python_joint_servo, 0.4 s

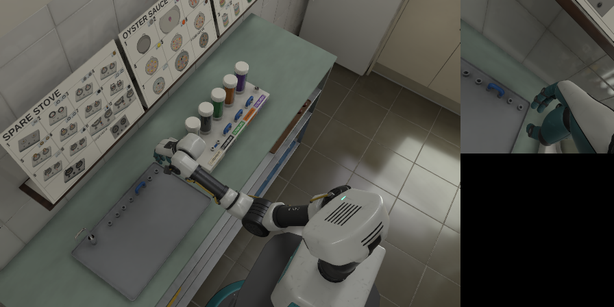R joints 31 -3 80 -5 -74 4, 604 -217 139, 0 0 -100, 100 -7 0, 27, tips 15 25 124, 24 68 126, 7 68 125, -10 40 66, -21 39 60. Torso joints 452. Base. Camera 112 361 1485, 20 -47 -86, -86 -51 8
arm.servo_j([0.533, -0.048, 1.396, -0.095, -1.283, 0.078])
arm.gripper.move(0.027)
arm.move_thumb(0.015, 0.025, 0.124)
arm.move_index(0.024, 0.068, 0.126)
arm.move_middle(0.007, 0.068, 0.125)
arm.move_ring(-0.010, 0.040, 0.066)
arm.move_little(-0.021, 0.039, 0.060)
torso.move(0.452)
base.move(0.000, 0.000, 0.000)

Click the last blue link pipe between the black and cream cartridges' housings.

arm.servo_j([0.702, -0.177, 0.924, -0.261, -0.997, 0.212])
arm.move_index(0.024, 0.068, 0.125)
arm.move_ring(-0.010, 0.040, 0.065)
